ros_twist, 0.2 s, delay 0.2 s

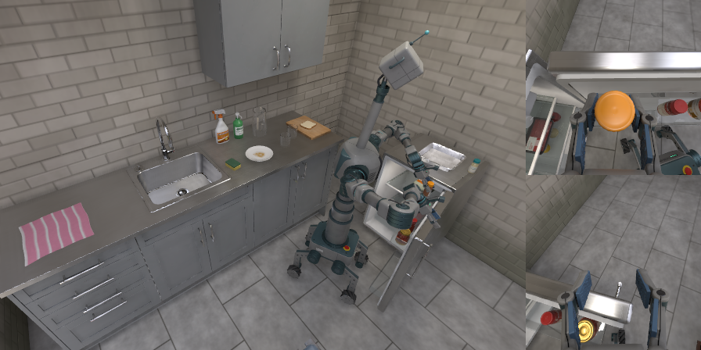R 494 -142 232, 75 2 -66, 3 -100 1, 62. L 460 248 150, 66 -21 -72, -31 -95 0, 42. Base. Camera 184 -1456 1331, -38 69 -62, 88 48 0

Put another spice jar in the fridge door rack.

right_twist: {linear: {x: 0.000, y: 0.000, z: 0.000}, angular: {x: 0.00, y: 0.00, z: 0.00}}
right_gripper: {position: 0.062}
left_twist: {linear: {x: 0.002, y: -0.156, z: -0.131}, angular: {x: 0.01, y: 0.01, z: -0.36}}
left_gripper: {position: 0.032}
cmd_vel: {linear: {x: 0.000, y: 0.000}, angular: {z: 0.00}}
